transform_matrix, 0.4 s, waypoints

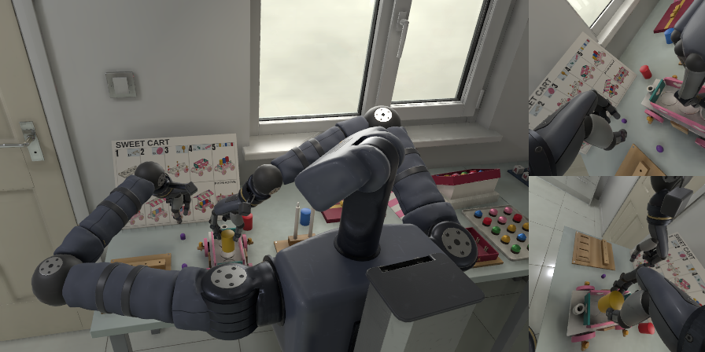R 411 155 169, -1 1 -100, 61 79 0, 28, tips 15 24 124, 24 66 126, 6 68 125, -10 42 56, -22 42 51. L 541 260 162, 1 0 -100, -82 57 0, 11, tips 15 -28 124, 16 -66 125, 6 -43 74, -10 -41 66, -21 -39 60. Base. Camera -391 323 868, 81 -27 -53, -30 -95 2
right matrix: -0.794 0.608 -0.005 0.411 0.608 0.794 0.006 0.155 0.008 0.002 -1.000 0.169; gripper: 0.028; thumb: 0.015 0.024 0.124; index: 0.024 0.066 0.126; middle: 0.006 0.068 0.125; ring: -0.010 0.042 0.056; little: -0.022 0.042 0.051
left matrix: -0.572 -0.820 0.005 0.541 -0.820 0.572 -0.001 0.260 -0.002 -0.005 -1.000 0.162; gripper: 0.011; thumb: 0.015 -0.028 0.124; index: 0.016 -0.066 0.125; middle: 0.006 -0.043 0.074; ring: -0.010 -0.041 0.066; little: -0.021 -0.039 0.060
base: 0.000 0.000 0.000

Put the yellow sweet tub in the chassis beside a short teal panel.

right matrix: -0.794 0.608 0.005 0.410 0.608 0.794 0.013 0.155 0.004 0.013 -1.000 0.140; gripper: 0.014; thumb: 0.016 0.038 0.121; index: 0.023 0.059 0.124; middle: 0.006 0.060 0.123; ring: -0.011 0.041 0.057; little: -0.021 0.041 0.051
left matrix: -0.572 -0.821 0.005 0.541 -0.821 0.572 -0.001 0.260 -0.002 -0.005 -1.000 0.162; index: 0.016 -0.065 0.125; middle: 0.006 -0.044 0.074
